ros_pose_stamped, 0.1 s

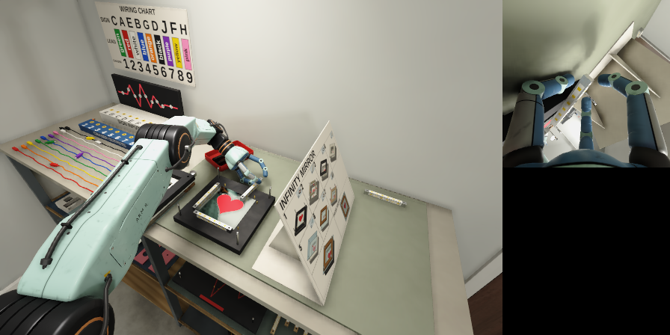R 511 -324 888, -53 -70 -48, -19 -45 87, 41, tips 0 -29 146, 25 15 146, -25 14 146. Base. Camera -139 -235 1445, 79 -7 -61, -7 -100 3
pose: {position: {x: 0.5114, y: -0.3240, z: 0.8877}, orientation: {x: 0.831, y: -0.225, z: -0.193, w: 0.471}}
gripper: {position: 0.0414}
thumb: {thumb_x: 0.0000, thumb_y: -0.0290, thumb_z: 0.1464}
index: {index_x: 0.0245, index_y: 0.0146, index_z: 0.1463}
middle: {middle_x: -0.0247, middle_y: 0.0144, middle_z: 0.1463}
base: {forward: 0.0000, left: 0.0000, turn_left: 0.000}

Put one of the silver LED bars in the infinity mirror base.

pose: {position: {x: 0.5137, y: -0.3205, z: 0.8907}, orientation: {x: 0.830, y: -0.225, z: -0.193, w: 0.473}}
gripper: {position: 0.0362}
thumb: {thumb_x: 0.0000, thumb_y: -0.0250, thumb_z: 0.1464}
index: {index_x: 0.0215, index_y: 0.0126, index_z: 0.1462}
middle: {middle_x: -0.0207, middle_y: 0.0124, middle_z: 0.1463}
base: {forward: -0.0001, left: 0.0000, turn_left: 0.000}
